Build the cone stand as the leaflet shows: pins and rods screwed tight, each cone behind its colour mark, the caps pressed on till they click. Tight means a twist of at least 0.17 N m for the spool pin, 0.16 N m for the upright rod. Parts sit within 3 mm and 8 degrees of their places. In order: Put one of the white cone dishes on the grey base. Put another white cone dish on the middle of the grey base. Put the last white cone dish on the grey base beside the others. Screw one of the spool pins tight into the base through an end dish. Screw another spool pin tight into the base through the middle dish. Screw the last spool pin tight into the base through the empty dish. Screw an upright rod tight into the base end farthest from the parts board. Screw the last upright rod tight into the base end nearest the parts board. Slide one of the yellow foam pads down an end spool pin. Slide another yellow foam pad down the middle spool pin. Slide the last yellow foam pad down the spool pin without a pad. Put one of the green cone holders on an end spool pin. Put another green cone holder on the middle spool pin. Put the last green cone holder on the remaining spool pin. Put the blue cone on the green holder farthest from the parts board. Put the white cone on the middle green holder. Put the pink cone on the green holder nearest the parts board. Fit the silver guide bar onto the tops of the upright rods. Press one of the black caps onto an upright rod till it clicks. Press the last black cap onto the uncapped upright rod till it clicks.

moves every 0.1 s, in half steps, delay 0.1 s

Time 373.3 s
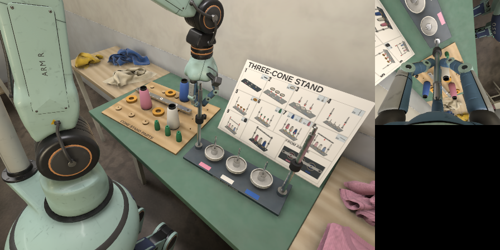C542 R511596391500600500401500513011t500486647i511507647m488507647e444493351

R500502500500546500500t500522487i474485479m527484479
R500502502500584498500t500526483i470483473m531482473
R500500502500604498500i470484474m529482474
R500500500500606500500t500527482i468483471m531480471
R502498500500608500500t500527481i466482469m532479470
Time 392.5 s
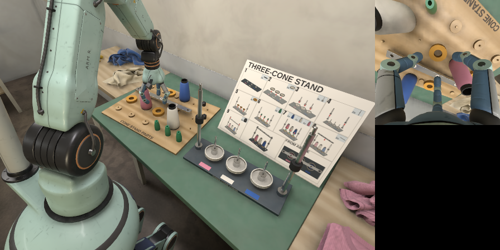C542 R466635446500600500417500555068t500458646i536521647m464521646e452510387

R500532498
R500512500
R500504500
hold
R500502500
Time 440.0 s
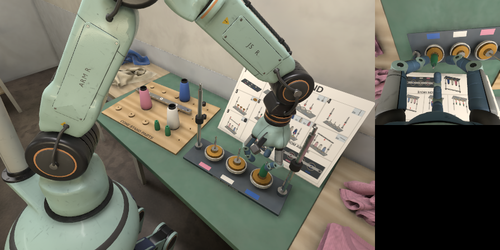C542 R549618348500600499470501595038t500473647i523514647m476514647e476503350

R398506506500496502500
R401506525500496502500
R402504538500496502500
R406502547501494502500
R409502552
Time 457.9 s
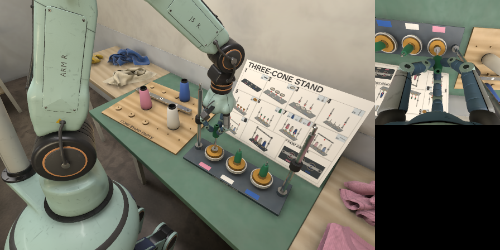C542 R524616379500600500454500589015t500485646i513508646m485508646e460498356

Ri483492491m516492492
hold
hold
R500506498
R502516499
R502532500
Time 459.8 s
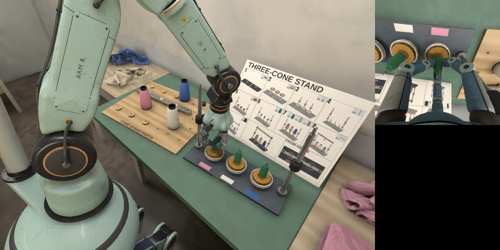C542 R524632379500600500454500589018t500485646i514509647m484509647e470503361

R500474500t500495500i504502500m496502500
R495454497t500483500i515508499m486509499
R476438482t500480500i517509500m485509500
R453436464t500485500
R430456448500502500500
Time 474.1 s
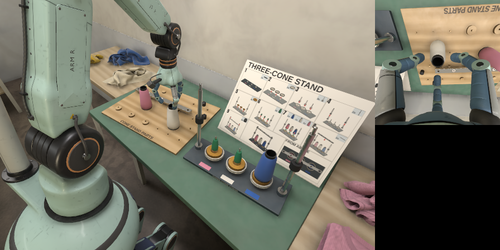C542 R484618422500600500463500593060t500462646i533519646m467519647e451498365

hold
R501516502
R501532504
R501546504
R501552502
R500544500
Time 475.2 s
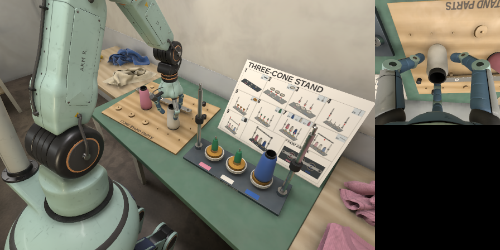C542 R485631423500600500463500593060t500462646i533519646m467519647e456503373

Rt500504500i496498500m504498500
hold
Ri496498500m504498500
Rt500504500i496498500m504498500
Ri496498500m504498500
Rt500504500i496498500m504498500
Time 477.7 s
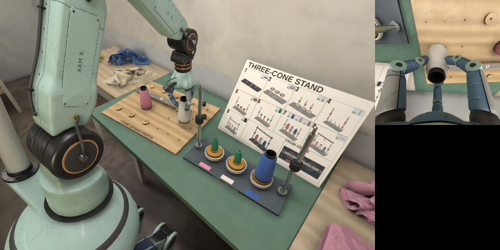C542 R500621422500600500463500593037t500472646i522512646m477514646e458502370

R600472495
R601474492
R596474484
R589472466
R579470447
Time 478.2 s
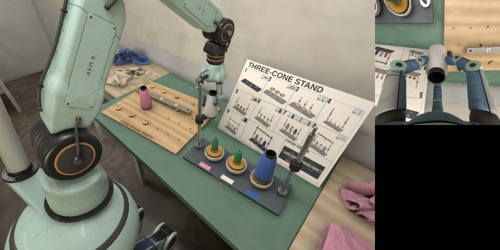C542 R527614420499600500463500593037t500472646i522512646m477513646e469507372

R557472427500498498500
R538474412
R520476402
R508480399
R504480398
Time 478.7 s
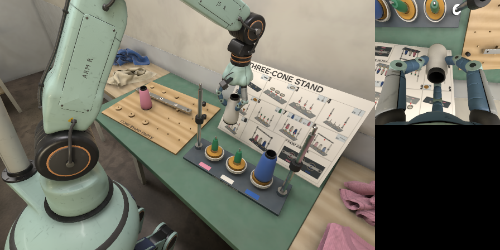C542 R541606397500600501462499593037t500472646i522512646m477513646e470503362

R504482400
R503484402
R502486406
R502496422i481490491m520486490
R503506447
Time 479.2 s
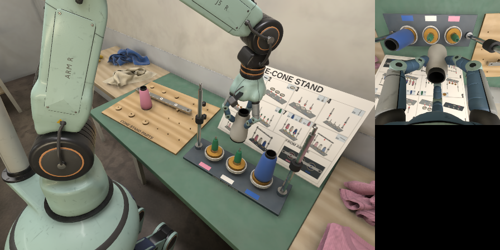C542 R542602370500600501462499593037t500472646i522512646m477513646e465499354

R502508474
R500504492
R500502500
hold
hold
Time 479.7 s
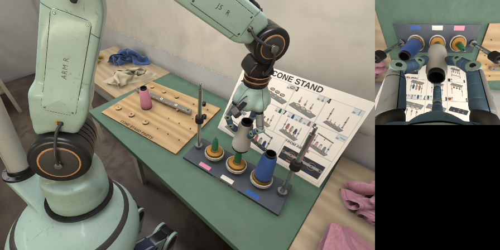C542 R542603365500600500462500593037t500472646i522513646m476513646e466499353

hold
R500514502
R500534502
R500552502
R500560502
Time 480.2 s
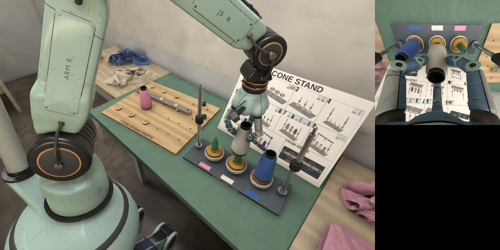C542 R542610366500600500462500593037t500472646i522513646m476513646e469501354

R500560500
R500554500t500516493i483489491
R500540500
R500524500
hold
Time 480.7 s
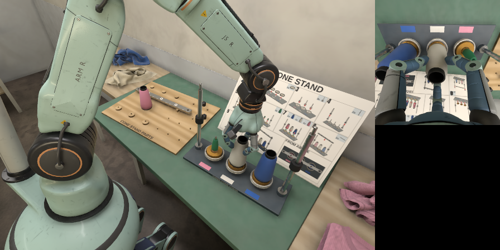C542 R542623366500600500462500593037t500472646i522512646m476513646e475504356

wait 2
Rt500512495i487492494m516490492
Rt500504498i495497498m506496498
R500498500t500499500i501501500m499500500
R500494500t500497500i502502500m497502500
R500474500t500496500i504503500m496502500
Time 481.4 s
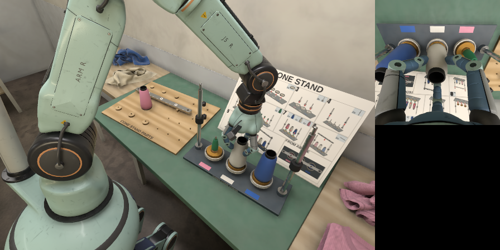C542 R542622366500600500462500593039t500471646i523513646m476513646e475504356

R501452504t500491500i509506500m492505500
R501434529t500494501i508505501
R504432559
R506450586m499501500
R508476603
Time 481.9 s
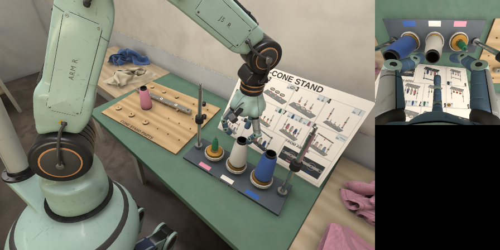C542 R542608374500600500462500593059t500463647i532519647m467519646e469502357

R504494610
R497504613t500499500
R480506608
R461508600
R443508591
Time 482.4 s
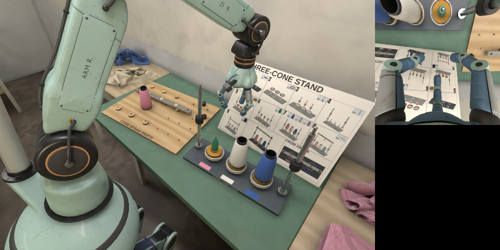C542 R540607404500600499462501593059t500462647i532519647m467519646e471506367

R431510582
R420510573
R414508568
R409508562
R406508555
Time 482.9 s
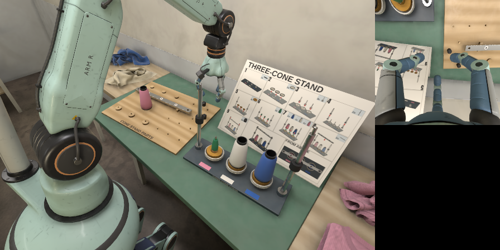C542 R522610423501600500462500593059t500462647i532519647m467519646e465505371

R403508553
R401506550
R400506546500502502500
R398508545
R398508545
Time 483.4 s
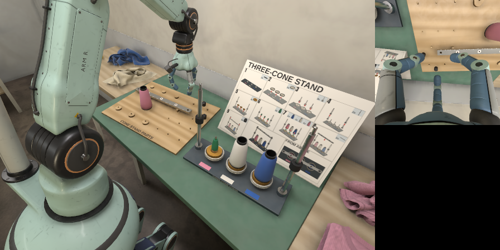C542 R493612439501600499463501593059t500462647i532519647m467519646e455503375

R400508546
R401508544
R401508544
R401510544
R408512541
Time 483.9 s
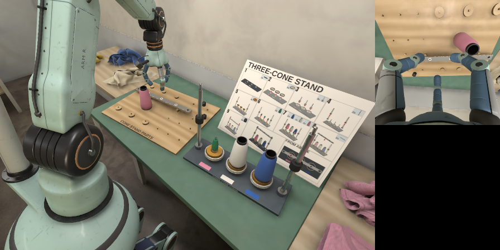C542 R465614451501600500463501593059t500462647i532519647m467519646e448504380

R426514533
R447516524
R474512512
R493506504
R500504500
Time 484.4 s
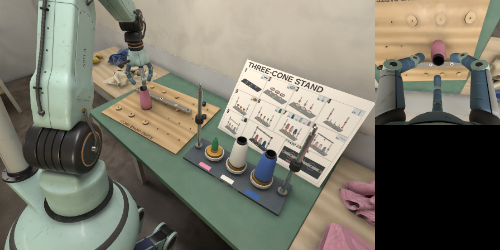C542 R451617458500600500463501593059t500462647i532519647m467519646e445507385

hold
hold
hold
R500516502
R500534502
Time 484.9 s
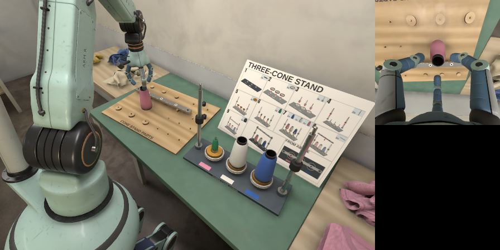C542 R451619458500600500463500593059t500462647i532519647m467519646e445507386

R500548502
R500552500
R500546500
R500532500
R500516500
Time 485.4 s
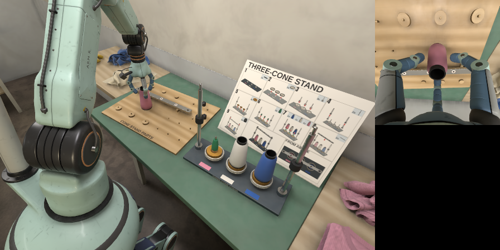C542 R450630458500600500463500593059t500462647i532519647m467519646e446511391

hold
hold
R500500500t500505500i496497500m504498500
hold
Rt500505500i496497500m504498500
Rt500505500i495497500m504498500
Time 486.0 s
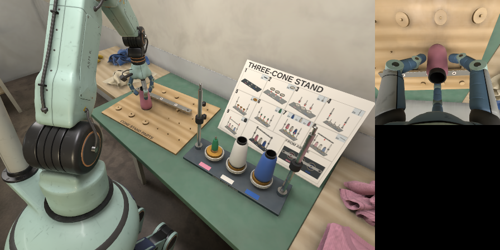C542 R450632458500600500463500593051t500467647i529516647m471517646e446512392

Rt500505500i495498500m504498500
Rt500505500i495498500m504498500
Rt500505500i495497500m504498500
Rt500501500i495497500m501499500
Rt500504499i495497498m504497499
Rt500511496i487492494m513492495
Rt500516493i481489490m519489491
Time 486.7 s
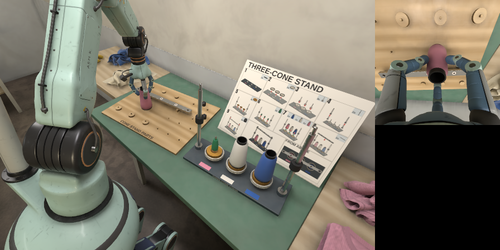C542 R450631458500600500463500593039t500472647i523513647m475514647e446512392

Rt500513495i485491493m515491493
Rm515491493
hold
Rt500513495i484490492m516490493
hold
Rt500514495
R500496498t500514494i483490491m517489492
R503480495m518489492
R508464483t500515494i482489491
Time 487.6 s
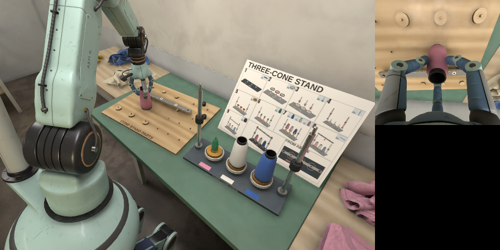C542 R450631458500600500463500593038t500473646i522513646m476514646e446512392

R520460453m519489491
R533462424500498500500t500516493i481488490m520488490
R541470409t500517493i480488490m521487490
R544474406498498500500
R544476404498498500500i480488489
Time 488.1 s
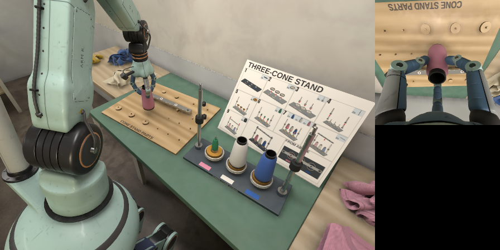C542 R458621441500600501462499592037t500473646i522513646m476514646e447501373

R544478406498498500500
R544480406498498500500
R544480406498498500500
R544478406498498500500
R544478404498498500500
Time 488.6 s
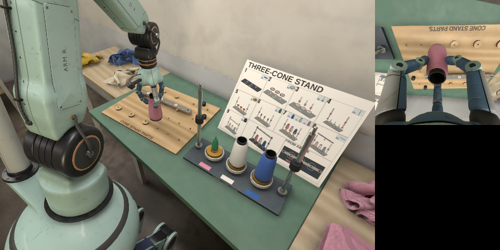C542 R469616418500600501460499592037t500473646i522513646m476514646e445495357

R544478404498498500500
R544478406498498500500
R545478408
R547480407499498498500
R553482410
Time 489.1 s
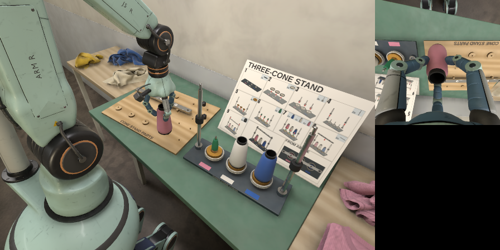C542 R482609390499600501459499591037t500473646i522513646m476514646e433491341

R561482412496498499500
R570484422496496499500
R582486435
R592486469
R598482503498498500500
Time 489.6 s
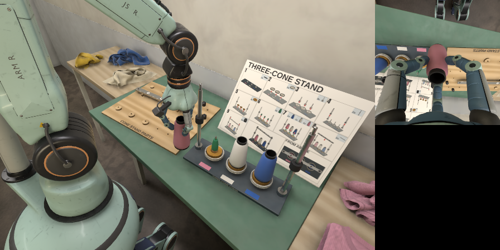C542 R500605369499600501457499590037t500473646i522513646m476514646e435492346

R597482532499496498500
R590484546
R567496545
R546506532
R523508516
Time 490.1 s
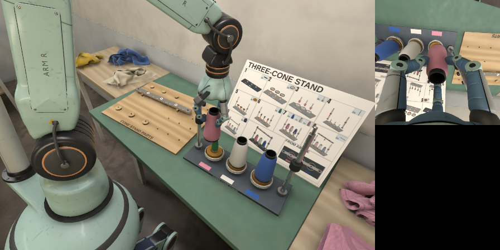C542 R522602378500600500455500589037t500473646i522513646m476514646e452495353

R507504506
hold
hold
hold
R500516500
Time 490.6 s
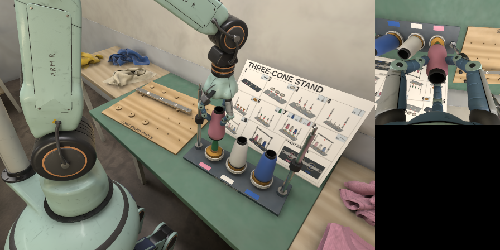C542 R524603379500600500455500589037t500473646i522513646m476514646e453496354

R500534502500498502500i480488490m520486489
R501550502
R502560500500500500500
R500562500
R500554500
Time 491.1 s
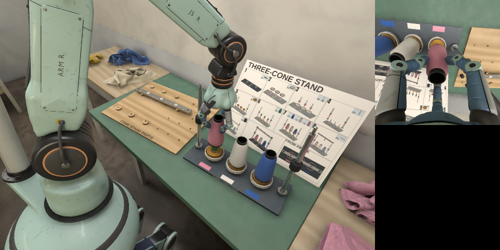C542 R524613379499600500454500589037t500473646i522513646m476514646e459498356

R500538500
R500522500
R498510500
hold
hold
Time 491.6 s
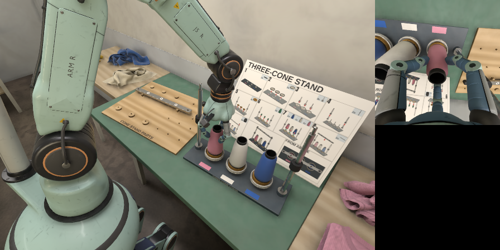C542 R524623379500600500454500589037t500473646i522513646m476514646e464500358

hold
Rt500509497i490494496m511493496
R500500500t500499500i499500500m501500500
Rt500498500i502501500m498501500
R500496500t500496500i503502500m497502500
R500478500t500495500i506504500m495503500
R497456497t500495500i506503500
R481436485t500497500m498501500
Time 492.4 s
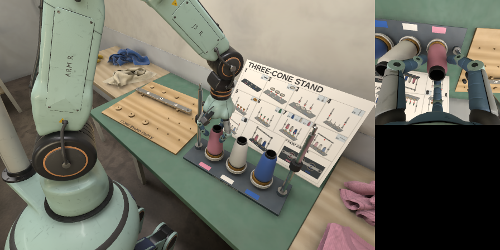C542 R524618379500600500454500589051t500466646i528517647m471517646e461498357

R461430472t500499500
R438452458
R421482452500500500500
R408502463502502500500
R402514487
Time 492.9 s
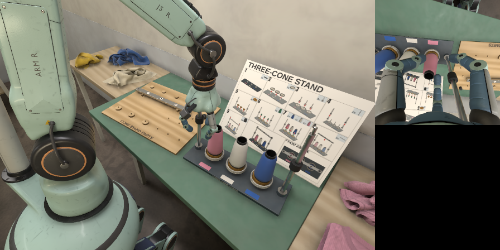C542 R509608370501600501455500589053t500465646i530517646m470517646e444493350

R410522523500502500500
R423528553
R440530576
R454528590502500500500
R464526596504502501500
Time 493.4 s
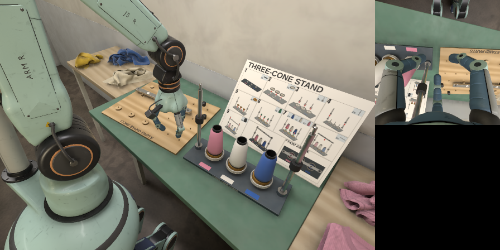C542 R487615384502600501456500590053t500465646i530517646m470517646e436492344

R472524600
R475524601
R477524603
R478524606504502499500
R479524604
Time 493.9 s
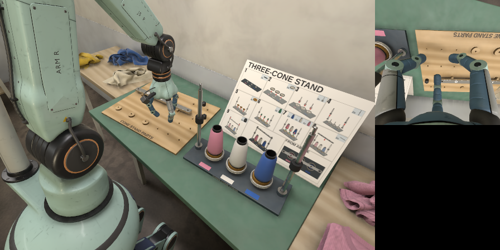C542 R480621411502600502457499590053t500465646i530517646m470517646e447495358

R479524604
R479524604
R479524604
R479524604504502499500
R477524603
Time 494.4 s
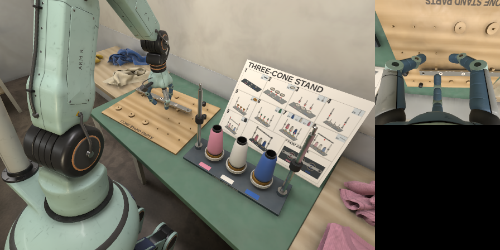C542 R474628439503600503458499591053t500465646i530517646m470517646e452504378

R477524602
R480526600
R482526592504502501500
R484526572
R487524552
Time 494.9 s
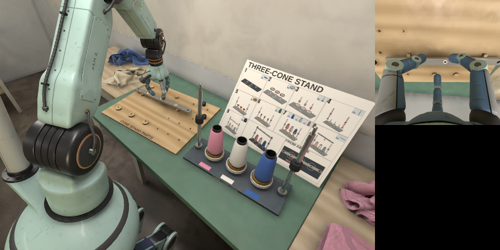C542 R468634463503600504459498591053t500465646i530517646m470517646e452516395

R495518528502500499500
hold
R500502502
R500502500
hold
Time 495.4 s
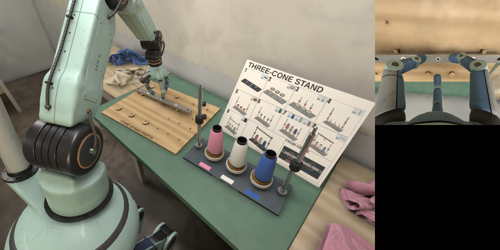C542 R468637467503600505459497591053t500465646i530517646m470517646e452518398

hold
R500500500
hold
R500504500
R500520502
R499536504
R501542504
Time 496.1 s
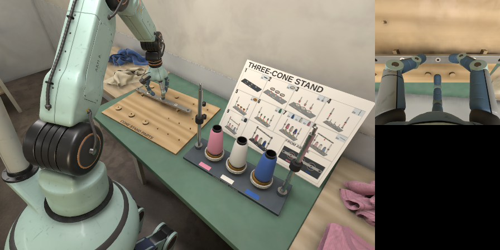C542 R468640467503600505459497591053t500465646i530517646m470517646e453520400

R503536505
R501522502
hold
hold
hold
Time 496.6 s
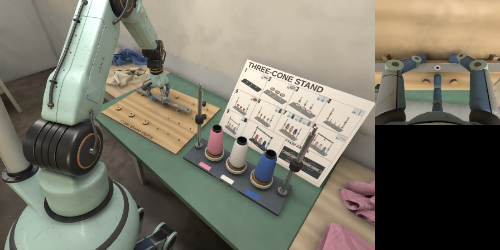C542 R468646467503600505459497591053t500465646i530517646m470517646e453523402

Rm508495502
Rm510495501
Rm511494500
Rm513493498
Rm513492497
Rm513492496
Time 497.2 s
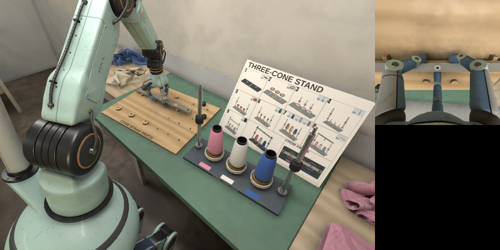C542 R468646468503600505459497591044t500465647i530517647m483510647e453523402

R500500500m514492495
Ri498501500m512493495
Rt500502500i497502500
hold
R500500500500498500500
Rt500503499
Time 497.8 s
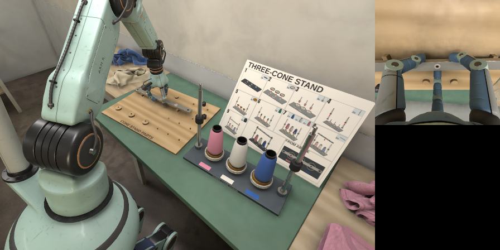C542 R468646468503600505459497591043t500464647i532516647m485508648e453523402

hold
R500496500
R500476500
R503452497
R523436475
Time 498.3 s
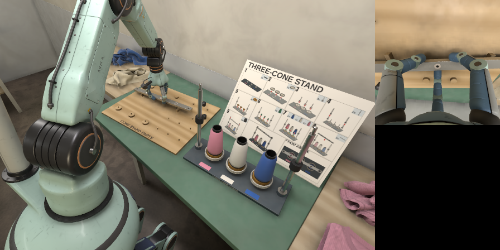C542 R468641467503600505458497591043t500465647i532516647m486509648e453520400

R545432449
R559432436500502500500
R562438433
R562442431498502501500
R562442431
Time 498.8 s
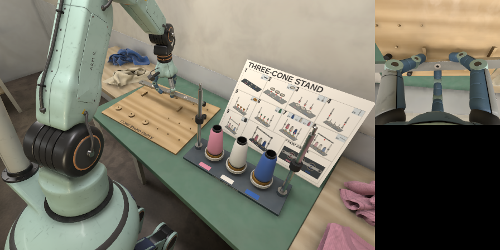C542 R483624451503600505459496591043t500465647i532516647m486509648e455508383

R562444431498502500500
R565444429
R565444429498502500500
R565444429
R564444431500502500500
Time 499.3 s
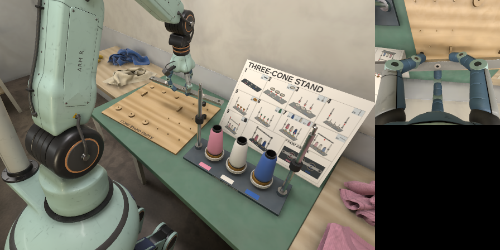C542 R500609432503600505461496592043t500465647i532516647m486509648e455500368

R565444429
R565444429498502500500
R562446431
R563444429498502500500
R561446428
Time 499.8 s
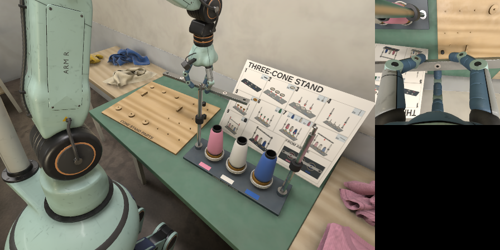C542 R517594412502600505462496593043t500465647i532516647m486509648e453497359

R557446425499502498500
R554446421499502498500
R549448417498502500500
R546450414498502500500
R542450411
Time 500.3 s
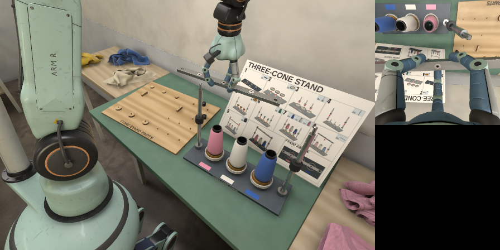C542 R532579390503600505464496593043t500465647i532516647m486509648e452495353

R538454412498502500500
R538462410
R538474412498502500500
R529500433
R518522461
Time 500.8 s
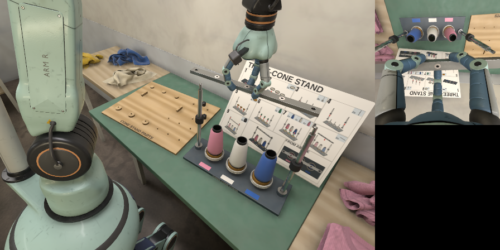C542 R541572368503600505465496594043t500465647i532516647m486509648e454495351

R508522483
R503510495
R500504500
hold
R500502500
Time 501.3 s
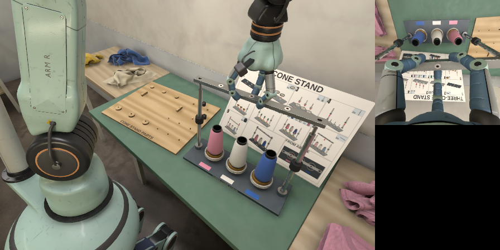C542 R542575365503600504465497594043t500465647i532516647m486509648e455495351

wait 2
R500498500
hold
R502504500500502500500
R502508500
R502510500502502500500
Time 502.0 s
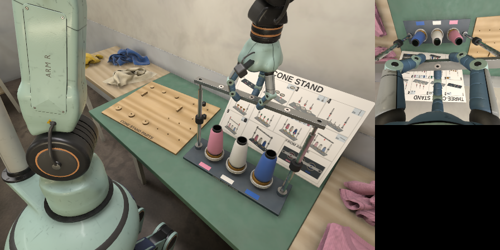C542 R542576365503600504466497594043t500465647i532516647m486509648e456496351

R500508500
R500508500
R500508500
R500510500
R500510500
